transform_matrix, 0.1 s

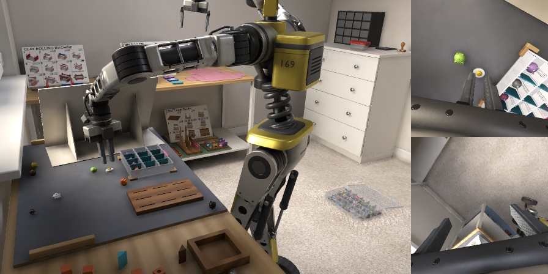R 586 -317 422, 15 0 -99, -88 -45 -13, 110. L 395 426 54, -14 4 -99, -27 -96 0, 17. Base. Camera -460 1099 551, 52 -77 -37, -82 -57 1
right matrix: 0.443 -0.884 0.147 0.586 -0.894 -0.448 -0.001 -0.317 0.067 -0.131 -0.989 0.422; gripper: 0.110
left matrix: 0.953 -0.271 -0.135 0.395 -0.268 -0.963 0.040 0.426 -0.141 -0.002 -0.990 0.054; gripper: 0.017
base: 0.000 0.000 0.000

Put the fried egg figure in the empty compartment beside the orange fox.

right matrix: 0.443 -0.884 0.148 0.586 -0.894 -0.448 -0.001 -0.317 0.067 -0.131 -0.989 0.422
left matrix: 0.952 -0.275 -0.135 0.395 -0.272 -0.961 0.041 0.426 -0.141 -0.002 -0.990 0.049
